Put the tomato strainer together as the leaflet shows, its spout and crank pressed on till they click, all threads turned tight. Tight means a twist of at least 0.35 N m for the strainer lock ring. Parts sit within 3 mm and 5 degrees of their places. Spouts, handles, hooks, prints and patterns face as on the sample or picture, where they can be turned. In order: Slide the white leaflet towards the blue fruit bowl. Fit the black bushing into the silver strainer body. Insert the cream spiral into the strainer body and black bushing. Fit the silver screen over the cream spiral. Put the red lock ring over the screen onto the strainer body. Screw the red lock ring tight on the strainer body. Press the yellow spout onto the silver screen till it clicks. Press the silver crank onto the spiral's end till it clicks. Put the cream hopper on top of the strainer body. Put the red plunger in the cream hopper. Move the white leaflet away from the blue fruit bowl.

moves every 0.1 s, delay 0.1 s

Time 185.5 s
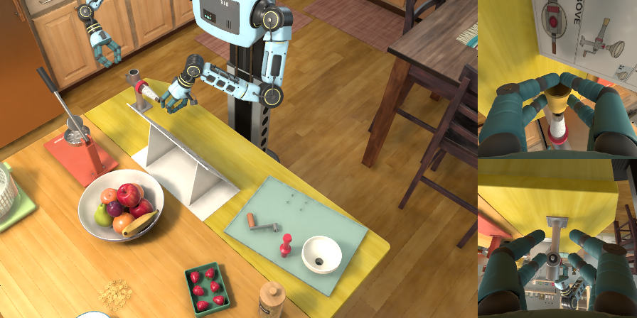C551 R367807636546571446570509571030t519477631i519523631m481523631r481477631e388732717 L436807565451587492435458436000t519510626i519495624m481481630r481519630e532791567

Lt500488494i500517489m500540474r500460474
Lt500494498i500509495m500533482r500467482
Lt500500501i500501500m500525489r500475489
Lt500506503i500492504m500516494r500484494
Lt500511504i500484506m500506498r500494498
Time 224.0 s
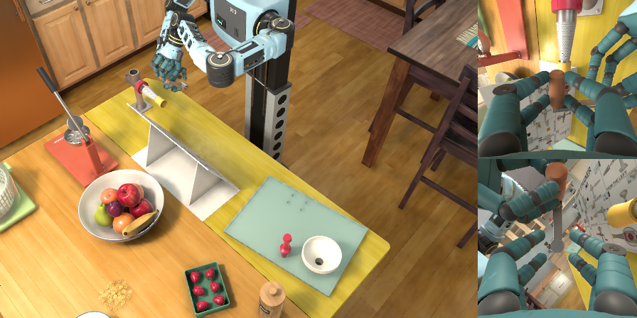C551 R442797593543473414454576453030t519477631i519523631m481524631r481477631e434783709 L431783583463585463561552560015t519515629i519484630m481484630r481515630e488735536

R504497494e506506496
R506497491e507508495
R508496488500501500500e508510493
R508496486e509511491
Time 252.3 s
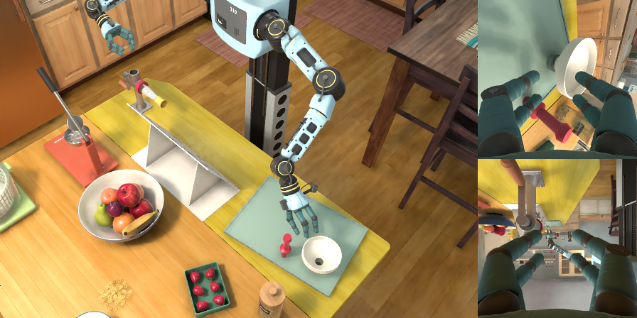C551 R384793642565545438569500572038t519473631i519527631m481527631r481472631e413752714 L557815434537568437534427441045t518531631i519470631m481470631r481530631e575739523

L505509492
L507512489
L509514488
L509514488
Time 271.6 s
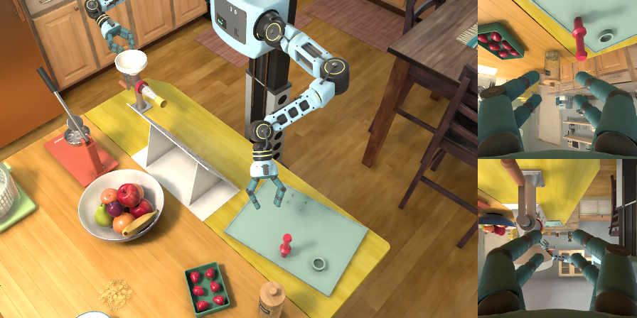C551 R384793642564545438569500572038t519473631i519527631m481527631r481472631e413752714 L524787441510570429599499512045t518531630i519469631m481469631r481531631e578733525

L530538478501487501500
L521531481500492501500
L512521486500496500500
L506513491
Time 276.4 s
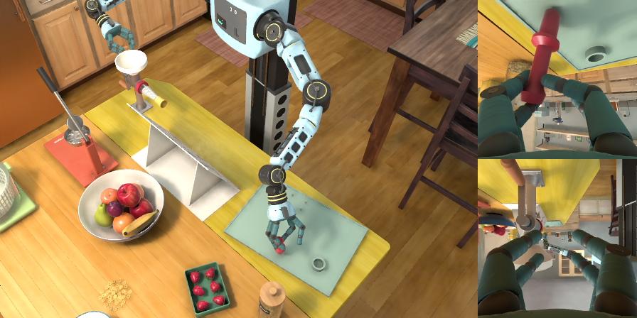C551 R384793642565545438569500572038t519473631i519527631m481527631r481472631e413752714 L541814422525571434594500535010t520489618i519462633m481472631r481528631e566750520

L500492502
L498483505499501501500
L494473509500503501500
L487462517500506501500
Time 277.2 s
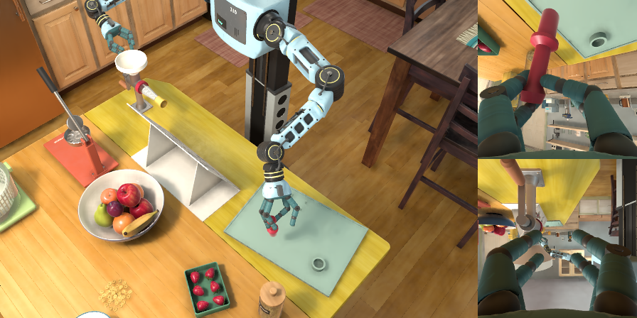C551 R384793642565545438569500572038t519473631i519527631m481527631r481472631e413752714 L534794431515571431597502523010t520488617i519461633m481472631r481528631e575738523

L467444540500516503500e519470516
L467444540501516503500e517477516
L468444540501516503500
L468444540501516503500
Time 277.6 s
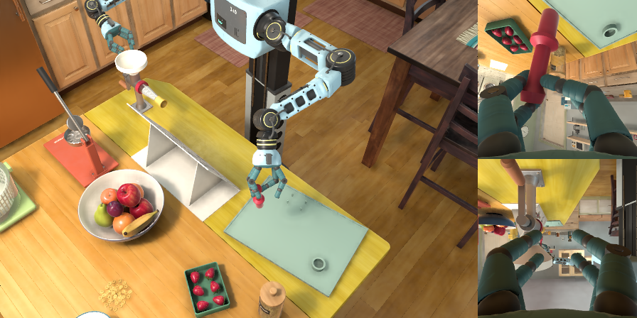C551 R384793642565545438569500572038t519473631i519527631m481527631r481472631e413752714 L522775445500571430600505504010t520488617i519461633m481472631r481528631e583726529

L467445540500516503500
L466447541500516503500
L464451542500516503500
L461460543500517502500
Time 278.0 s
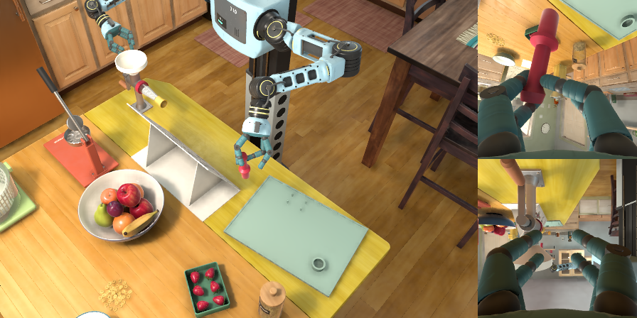C551 R384793642565545438569500572038t519473631i519527631m481527631r481472631e413752714 L511758458486571431599507488010t520488617i519461633m481472631r481528631e586721533

L456469544500517502500
L449478544500517503500
L444483543500516503500
L440486541501516503500
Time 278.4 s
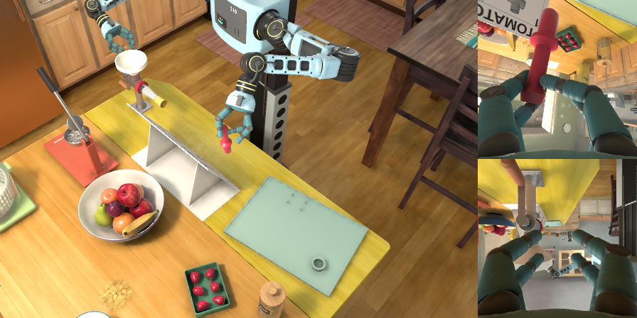C551 R384793642565545438569500572038t519473631i519527631m481527631r481472631e413752714 L496746473471570435594509468010t520488617i519461633m481472631r481528631e584724530

L439488540501516503500
L439488541500516503500e439538470
L440489543500516503500
L443491547499515503500
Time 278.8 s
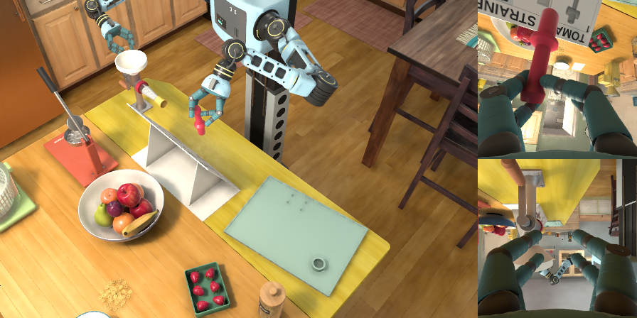C551 R384793642564545438569500572038t519473631i519527631m481527631r481472631e413752714 L472742490456570444585513449010t520488617i519461633m481472631r481528631e566738519

L446493550500515503500
L449497553500514503500
L451500555500514503500
L454503557500514503500
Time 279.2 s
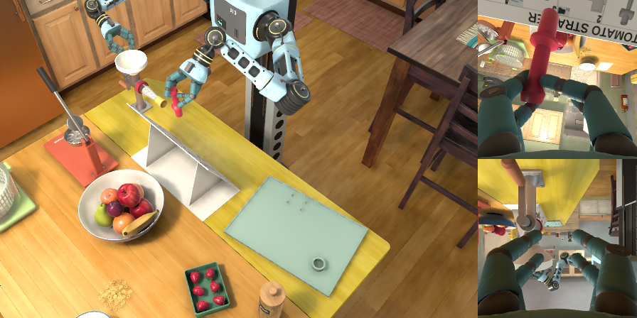C551 R383793642564545438569500572038t519473631i519527631m481527631r481472631e413752714 L454740506446568451576515436010t520488617i519461633m481472631r481528631e545744514

L458505559500515503500
L461507561500515503500
L463508563500515503500
L465508564500515503500
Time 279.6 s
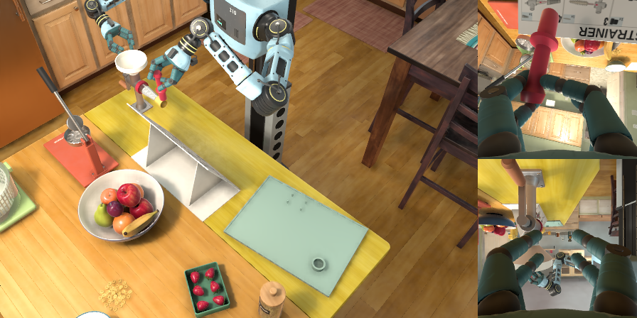C551 R383793642565545438569500572038t519473631i519527631m481527631r481472631e413752714 L436742529435566463562517423010t520488617i519461633m481472631r481528631e528747515

L466508564501516502500
L467508564501516503500
L468508565501517503500
L468508565500517503500
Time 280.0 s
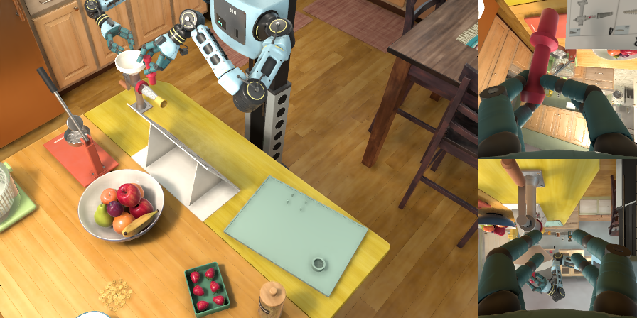C551 R383793642565545438569500572038t519473631i519527631m481527631r481472631e413752714 L424744553428564475546518413010t520488617i519461633m481472631r481528631e512749520

L467506563500517503500
L463504561500517503500
L460502558501517503500
L458503554501516503500
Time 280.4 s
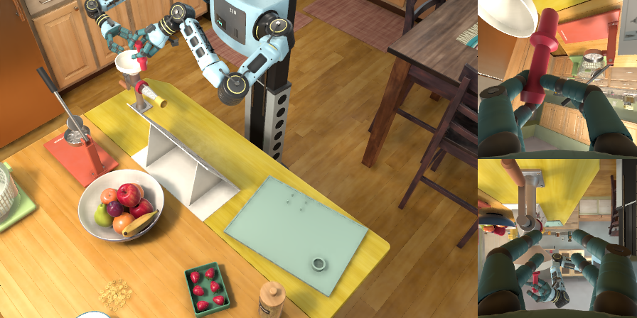C551 R383793642565545438569500572038t519473631i519527631m481527631r481472631e413752714 L411747576422562490527519406010t520488617i519461633m481472631r481528631e498750529

L460505549501515503500
L468510538501512502500
L477516527500509502500
L488522514
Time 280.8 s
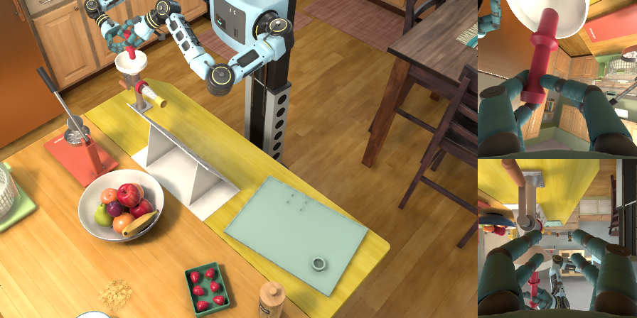C551 R383793642565545438569500572038t519473631i519527631m481527631r481472631e413752714 L397749593421561504510520403010t520488617i519461633m481472631r481528631e488749539

L496524505
L500520500501501501500
L501513499
L502507499
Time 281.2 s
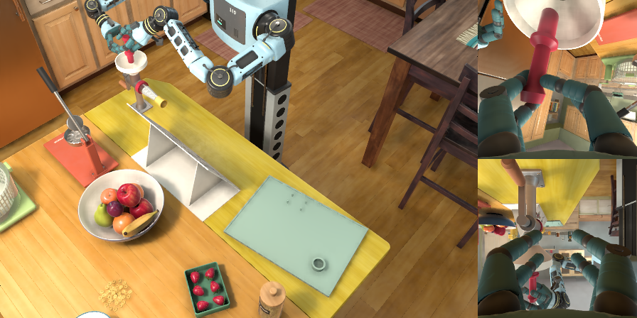C551 R383793642565545438569500572038t519473631i519527631m481527631r481472631e413752714 L395757596420560506507520402010t520488617i519461633m481472631r481528631e487753541

L502503500
hold
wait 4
L503499498
hold
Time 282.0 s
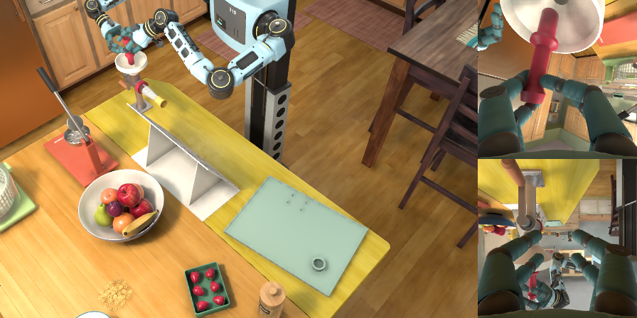C551 R383793642565545438569500572038t519473631i519527631m481527631r481472631e413752714 L395758596420560507507520402010t520488617i519461633m481472631r481528631e488754541

hold
L503499499
hold
hold
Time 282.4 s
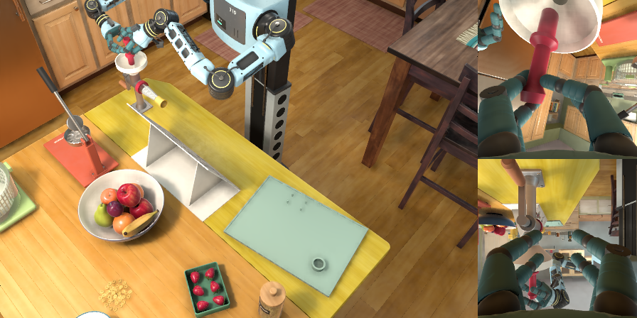C551 R383793642565545438569500572038t519473631i519527631m481527631r481472631e413752714 L395758596420560507507520402010t520488617i519461633m481472631r481528631e488754541

L502501500
L501504500499500499500
L501509500498501499500
L500514500497502498500
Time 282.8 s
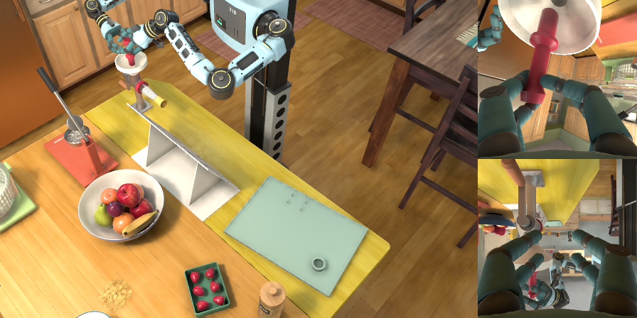C551 R383793642565545438569500572038t519473631i519527631m481527631r481472631e413752714 L395759596420560506507519402010t520488617i519461633m481472631r481528631e488754541

L501517500496502498500
L501518501496502498500
L501517501497501499500
L501516501498500499500
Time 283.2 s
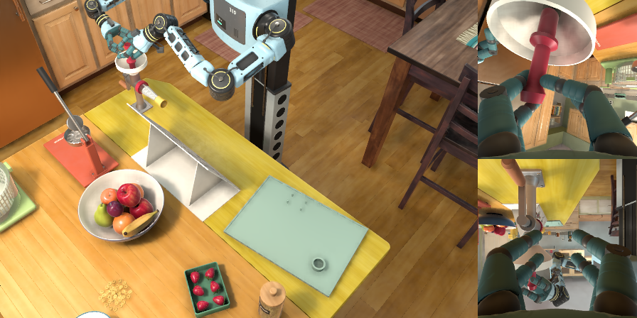C551 R383793642565545438569500572038t519473631i519527631m481527631r481472631e413752714 L394765596422562505505515401010t520488617i519461633m481472631r481528631e489755541

L501515501498500499500
L501514501
L502514501499500499500
L502513501499500499500
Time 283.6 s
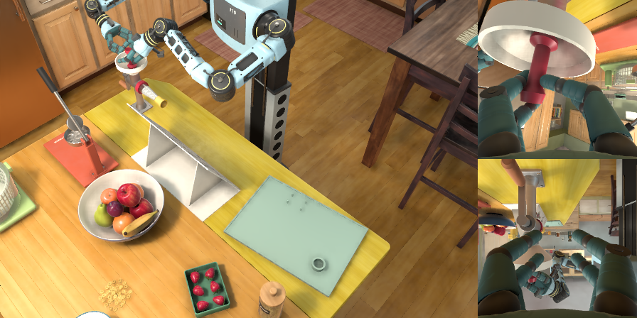C551 R383793642565545438569500572038t519473631i519527631m481527631r481472631e413752714 L394771596422563504505513401010t520488617i519461633m481472631r481528631e489757542

L502510500
L502507500499500500500
L502504500
L502502500
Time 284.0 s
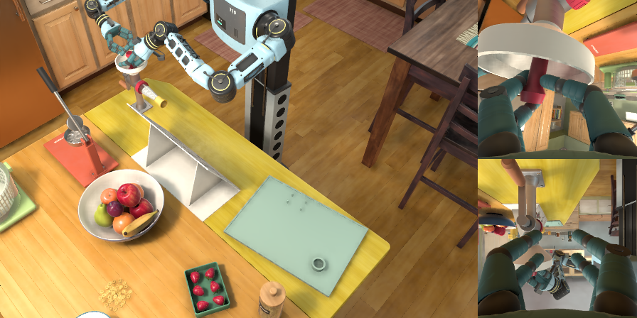C551 R383793642565545438569500572038t519473631i519527631m481527631r481472631e413752714 L394775596423564503505511401010t520488617i519461633m481472631r481528631e489759542

hold
hold
hold
Lt498515513i500487500m500482500
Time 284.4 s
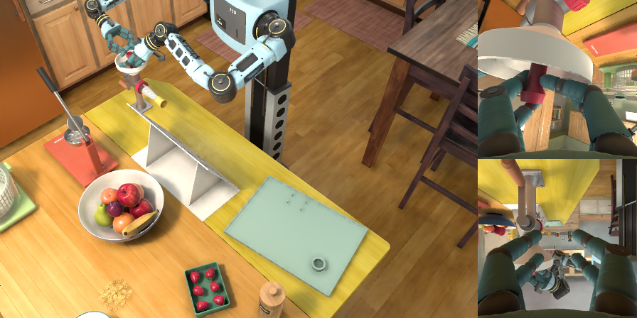C551 R383793642565545438569500572038t519473631i519527631m481527631r481472631e413752714 L394775596423564503505511401010t520488617i519461633m481472631r481528631e489759542

Lt496518514i500482498m500480500
Lt495522514i500479497
L501500500t498510505i500482496m500491499
Lt502495497i500494498
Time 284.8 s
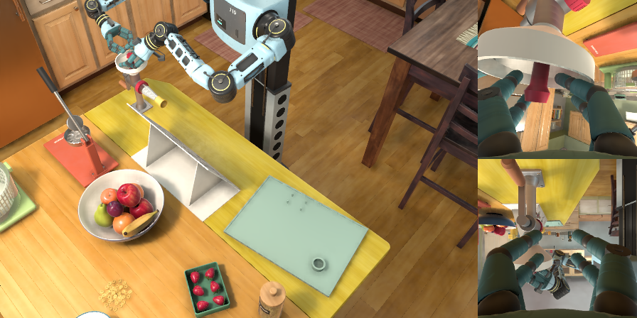C551 R383793642565545438569500572038t519473631i519527631m481527631r481472631e413752714 L394775596423564503505511401046t516507631i519445632m481454632r481528631e489759542

Lt504483489i500501500
Lt505477483i500504501
Lt502489492
Lt500499500
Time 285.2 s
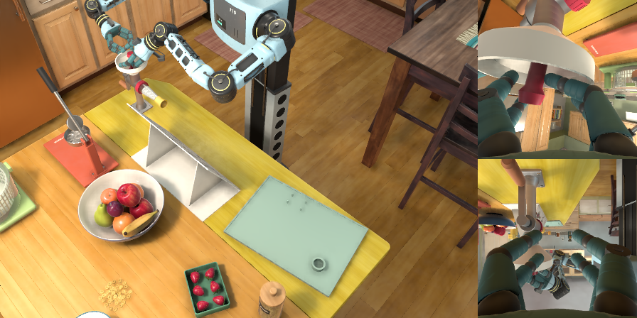C551 R383793642565545438569500572038t519473631i519527631m481527631r481472631e413752714 L394775596423564503505511401033t519492621i519442631m481452631r481528631e489759542

Lt498510508
Lt496516511i500501500
Lt495519510
Lt499504502
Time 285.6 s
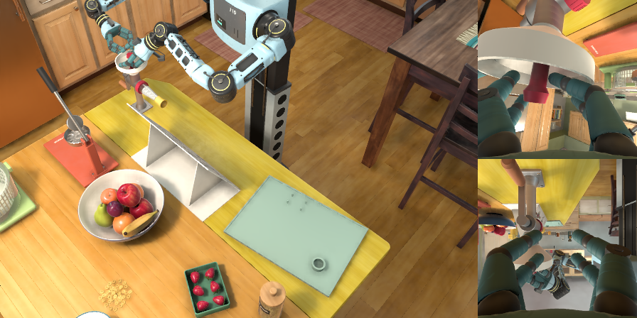C551 R383793642565545438569500572038t519473631i519527631m481527631r481472631e413752714 L394775596423564503505511401039t517500627i519444631m481452631r481528631e489759542

Lt502494496
L502498499t504483489
L503496499t503488492
L505491499t501497498
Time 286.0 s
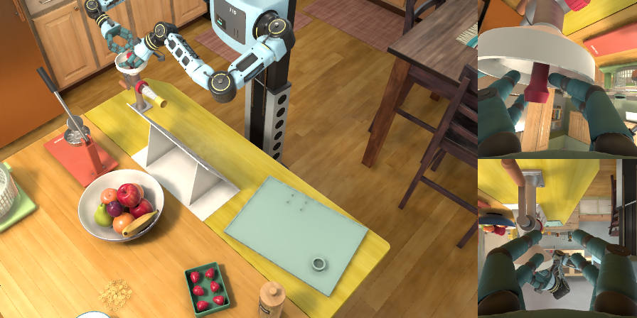C551 R383793642565545438569500572038t519473631i519527631m481527631r481472631e413752714 L394775596423564503505511401033t519494623i519444631m481452631r481528631e489759542

L507486498t499503503
L510479497t499505504
L512475496t499503502
L514473497t500501500
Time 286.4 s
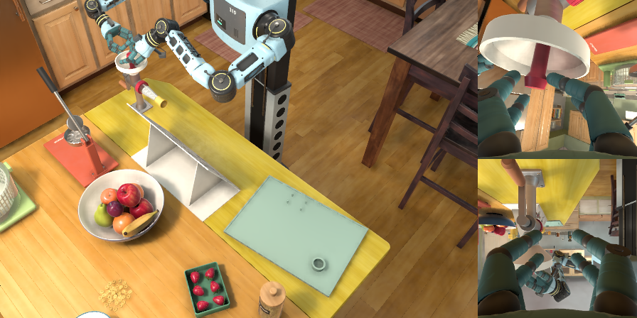C551 R383793642565545438569500572038t519473631i519527631m481527631r481472631e413752714 L396770595423563503505511401034t519495624i519444631m481452631r481528631e489758541

L513475498
L510480499
L507487499
L505493499
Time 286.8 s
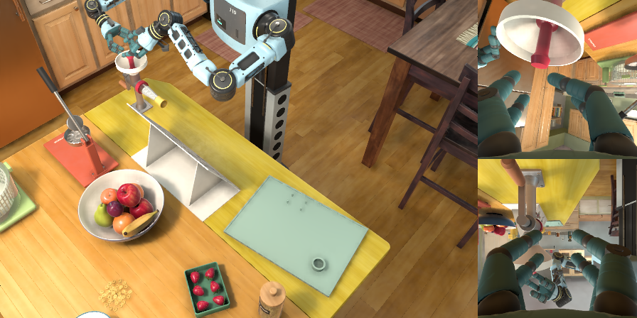C551 R383793642565545438569500572038t519473631i519527631m481527631r481472631e413752714 L400762595423564503505511401035t519495624i519444631m481452631r481528631e490754539

hold
hold
hold
L504497499t500529507i500530500m500522500r500498500
L508495497501499499500t500531507
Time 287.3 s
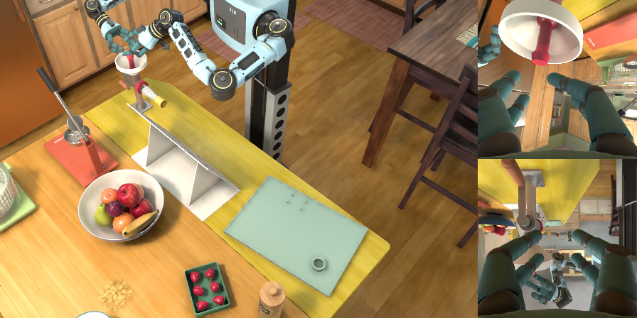C551 R383793642565545438569500572038t519473631i519527631m481527631r481472631e413752714 L400761595423564503505511401035t519495624i519444631m481452631r481528631e490754539

L512491492504496497500
L516489485508492495500
L518489476513487493500
L519490469517484491500m500502500
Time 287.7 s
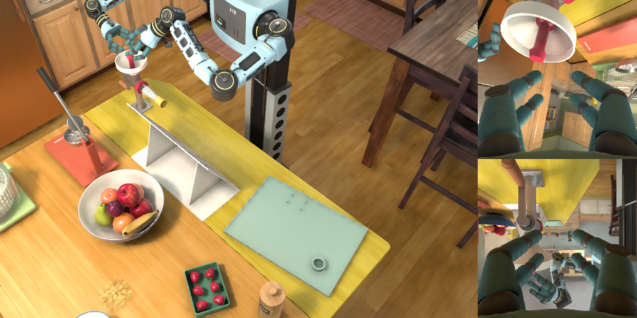C551 R383793642565545438569500572038t519473631i519527631m481527631r481472631e413752714 L404758591425567503512517402036t519526631i519473632m481473631r481526631e491753537

L518491464520481489500
L517492462521480488500
L517493461521479488500
L517494460522479488500
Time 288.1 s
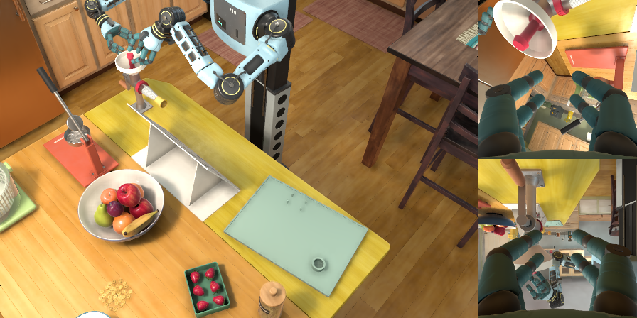C551 R383793642565545438569500572038t519473631i519527631m481527631r481472631e413752714 L410755579434575504536536414036t519526631i519474631m481474631r481526631e495754534

L517495460522478488500
L517497460522479488500
L517498460521479488500
L517499460521479488500e512497491
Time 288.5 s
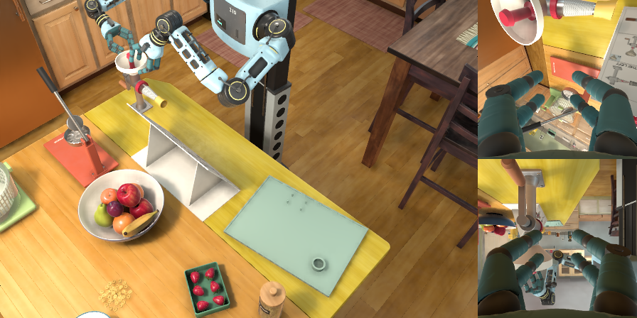C551 R383793642565545438569500572038t519473631i519527631m481527631r481472631e413752714 L416754565445583510562548438036t519526631i519474631m481474631r481526631e499755531

L517500460521479487500e516491487
L517500460521479487500e517489486
L517500459521479488500e516491487
L517501459521479488500e517490487
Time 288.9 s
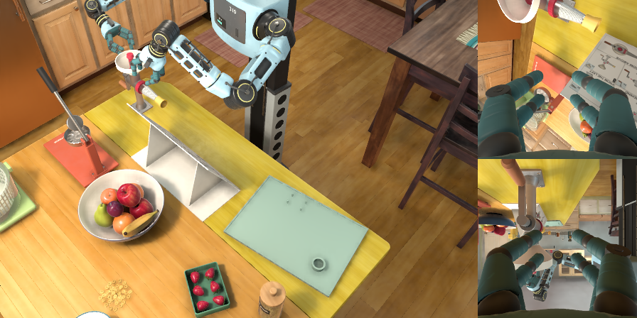C551 R383793642565545438569500572038t519473631i519527631m481527631r481472631e413751714 L421754550455587519582549470036t519526631i519474631m481474631r481526631e504754526

L517502460522479488500e517493489
L517503460521479488500e515494491
L518505460521479488500e515493491
L518505460521479488500e514493492
